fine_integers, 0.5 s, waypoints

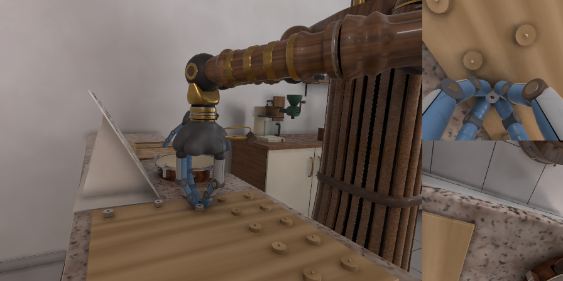R 497 -341 910, 2 3 -100, 45 89 4, 195, tips 0 -137 159, 138 0 162, 0 138 162, -138 0 162. L 660 137 898, 0 0 -100, -32 95 0, 16, tips 0 17 180, 18 0 180, 0 -18 180, -18 0 180. Base. Camera 864 655 1121, -39 -91 -16, -92 39 3
49741,-34134,90956,7324,30464,567,19540,0,-13715,15886,13817,-7,16198,8,13801,16157,-13787,8,16182,66028,13710,89771,5111,-30973,-2,1581,0,1701,18002,1800,23,17983,18,-1840,18015,-1779,-29,17991,0,0,0

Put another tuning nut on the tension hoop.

49637,-34253,90636,7350,30579,12,19540,0,-13772,15884,13850,-8,16174,19,13086,16639,-13847,8,16216,66029,13738,90450,5377,-30916,-17,0,0,1081,17554,787,21,17399,22,-749,17421,-874,47,17410,-2,-3,3
